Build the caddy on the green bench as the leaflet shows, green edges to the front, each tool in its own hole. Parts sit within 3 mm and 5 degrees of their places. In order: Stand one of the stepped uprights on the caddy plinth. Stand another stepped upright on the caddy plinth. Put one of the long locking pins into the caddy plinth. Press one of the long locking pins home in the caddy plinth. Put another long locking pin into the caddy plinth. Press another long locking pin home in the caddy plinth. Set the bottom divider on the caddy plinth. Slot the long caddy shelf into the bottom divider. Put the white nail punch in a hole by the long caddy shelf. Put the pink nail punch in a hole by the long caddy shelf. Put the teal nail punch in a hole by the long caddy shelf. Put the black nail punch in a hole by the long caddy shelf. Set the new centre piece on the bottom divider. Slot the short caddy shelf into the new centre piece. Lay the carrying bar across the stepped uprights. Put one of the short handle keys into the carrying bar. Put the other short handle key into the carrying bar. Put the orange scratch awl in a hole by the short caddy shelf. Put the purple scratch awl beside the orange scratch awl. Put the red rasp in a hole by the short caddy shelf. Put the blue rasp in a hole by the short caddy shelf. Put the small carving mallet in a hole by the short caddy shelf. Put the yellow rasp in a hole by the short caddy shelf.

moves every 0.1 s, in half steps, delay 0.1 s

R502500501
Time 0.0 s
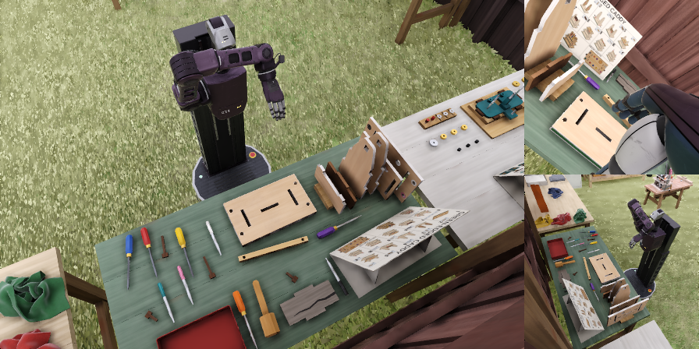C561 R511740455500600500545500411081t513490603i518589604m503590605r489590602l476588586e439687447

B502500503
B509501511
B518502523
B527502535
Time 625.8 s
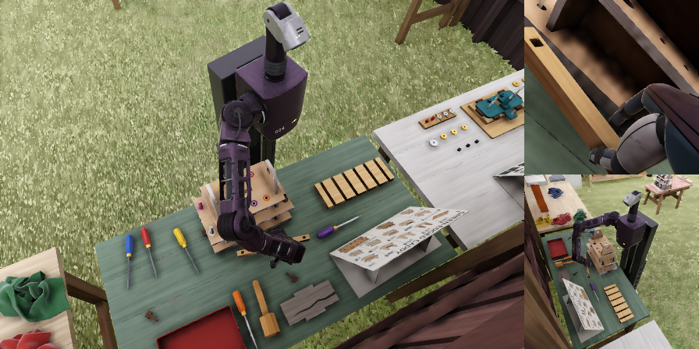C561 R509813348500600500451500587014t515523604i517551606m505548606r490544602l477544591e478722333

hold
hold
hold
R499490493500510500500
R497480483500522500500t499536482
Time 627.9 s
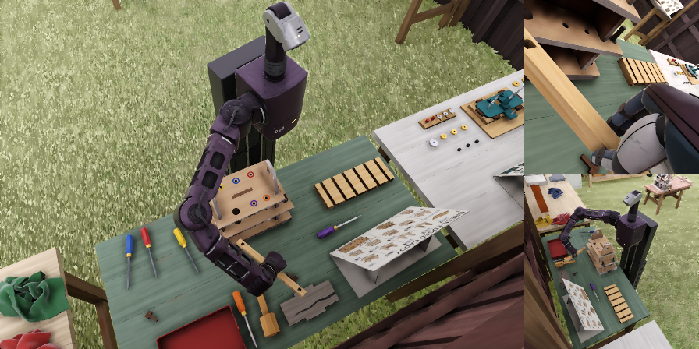C561 R505783317504600497554501584014t514522604i517550606m506548606r490545602l477544591e449706335

R491458455498540499500e479476507
R492456453498540499500e481478506
R491456451498542499500
R491456451496540498500
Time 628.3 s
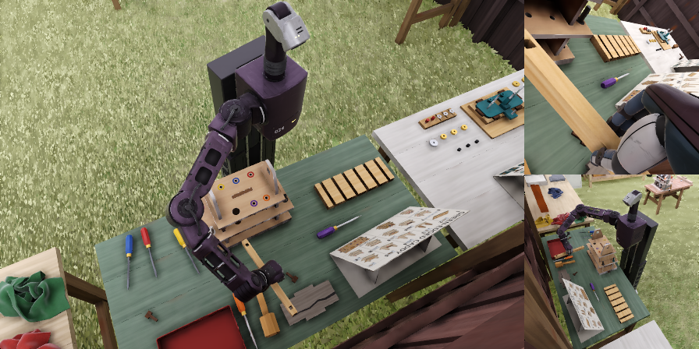C561 R503775307503600495575501566014t513522604i517550606m506548606r490545602l477544591e445702336

R489454450496540500500
R489452450497540501500
R490452448498540499500
R489452445496540498500
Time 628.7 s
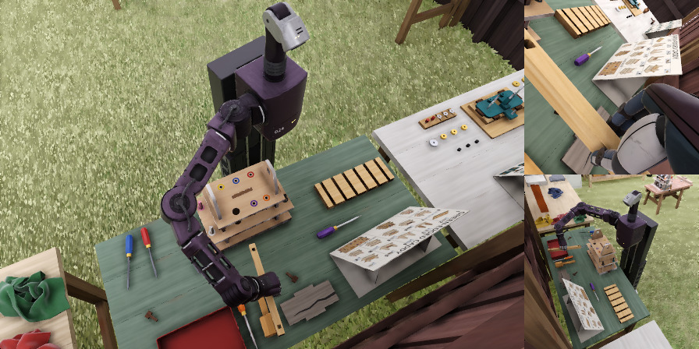C561 R500766297501600493591502542014t513522604i517550606m506548606r490545602l477544591e442700338

R488450443496540500500
R487448440496540500500
R487448437497540501500
R486446435497540501500e518478491
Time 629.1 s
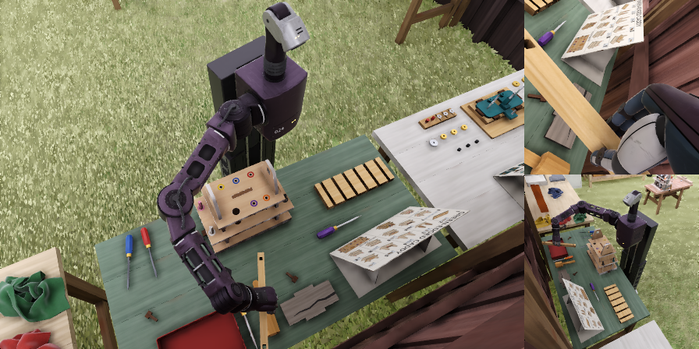C561 R498756284500600490599502516014t513522604i517550606m506548606r490545602l477544591e443697338

R486444430496540503500
R484444429495540502500
R486450439495534502500
R487458451497526501500
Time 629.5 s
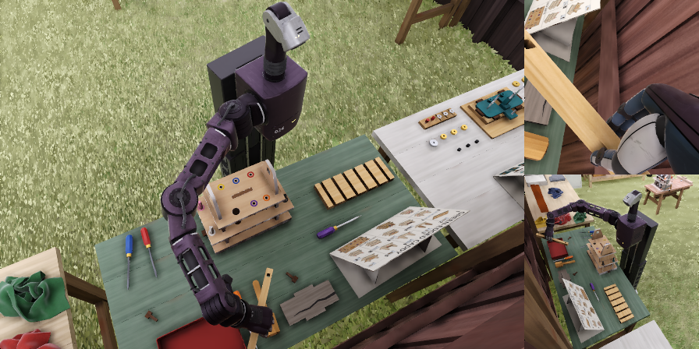C561 R494746270496599489599503488014t513522604i517550606m506548606r490545602l477544591e448693335

R494474472497514501500
R498490490497506501500
hold
R500498504
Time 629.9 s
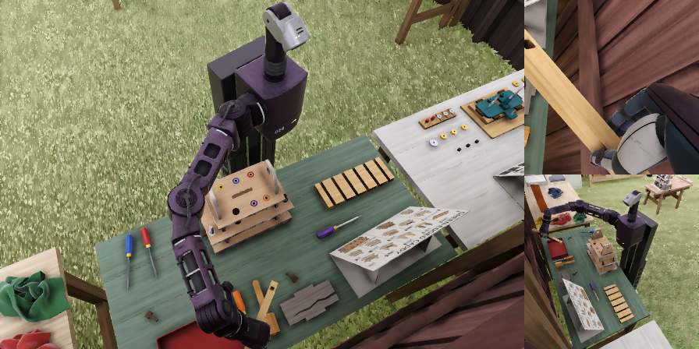C561 R493741264495599489598503479014t513522604i517550606m506548606r490545602l477544591e450692334

hold
hold
Ri499479490m498486492
R502498505
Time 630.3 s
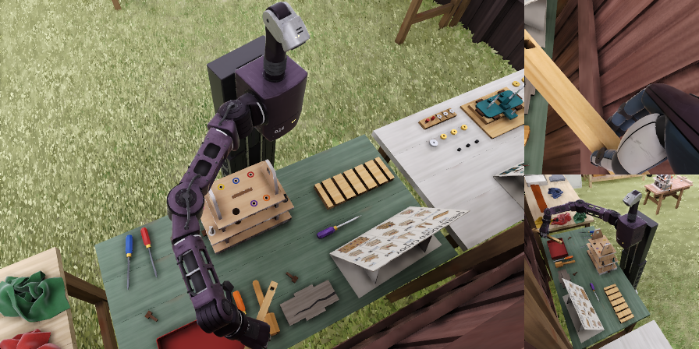C561 R493741264495599488598503479014t513522605i519550606m501547605r490545602l477544591e450692334

Ri499480491m500489494
Rt500537482i497483492m503494497
hold
Ri499480490m502491496
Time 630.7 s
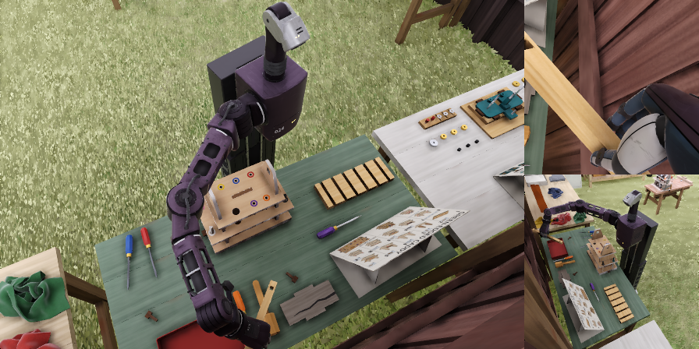C561 R493741265495599488598503479014t513522604i518550606m502548605r490546603l477545591e450692334

Ri498480491r500493497l500499500
Ri498482492 B497501497
Ri496484493m501490495l501498499 B489505486
Ri495487494l501497499 B479511472
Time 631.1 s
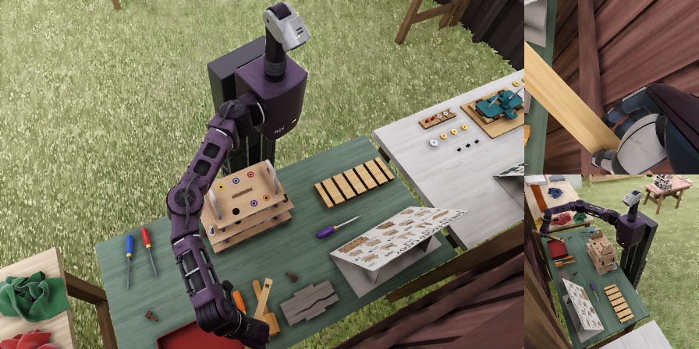C561 R490742266494599489597503477014t513521605i523548605m503547605r489546603l477545592e447692337

B468517457
Ri498481491r502493497l501499500 B459522445
R500492513 B452526436
B447528431
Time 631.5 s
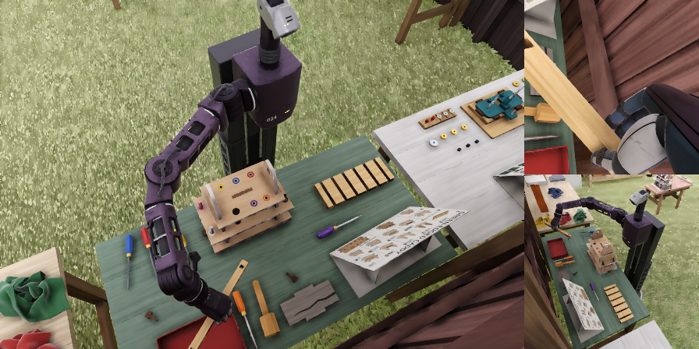C561 R459741289493599489593503462014t513523604i516550605m502548605r489545602l478544592e428692366

Rt500536483i500478490l500499500 B446529428
B447530428
B451528434
Ri498480491m501491496 B456523442
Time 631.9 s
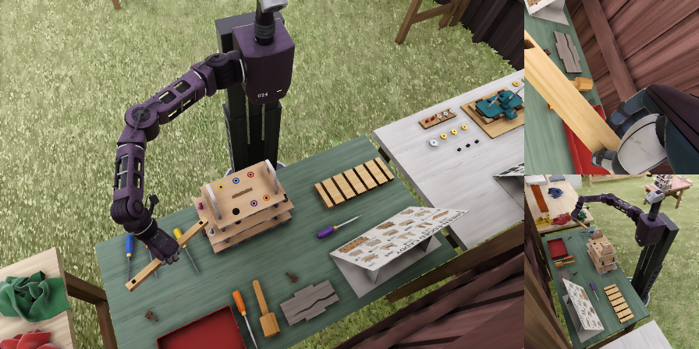C561 R424741328491599491583503444014t513522604i519549605m502548605r489545602l477544592e410692408

B464519452
Ri497482492 B474514465
B485508479
Ri495485493
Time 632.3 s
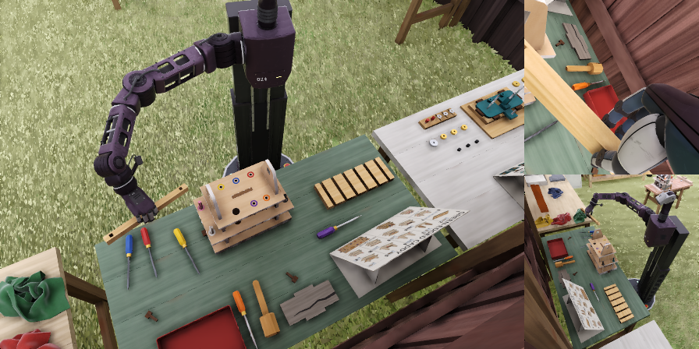C561 R409741351490599492576502435014t512520605i524547605m502547605r489545603l478544592e405692431

Rt502539482i493490496m501493497
Ri494488495
Ri497482492m502492496l501498499
Rt501536483i498478490m502490495
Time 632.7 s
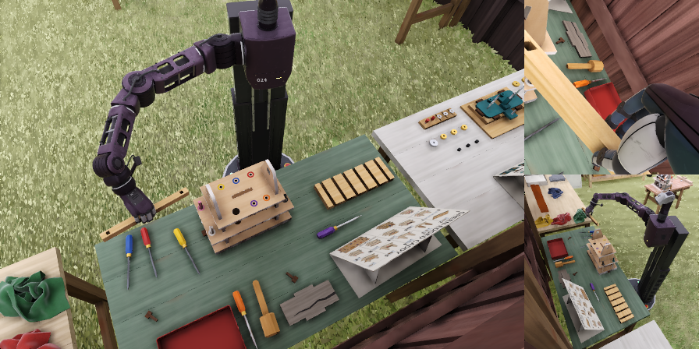C561 R409742349490599493576503435014t512523604i518551606m502548606r489545603l477544592e405692432

hold
hold
hold
R521514497
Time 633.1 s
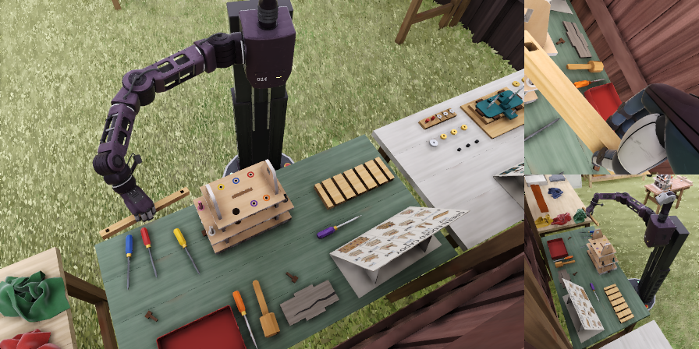C561 R409741350490599492576503435014t512523604i517551606m502548606r489545602l477543591e405692432

R539526497
R551532496
R547530496
R530520499500498500500
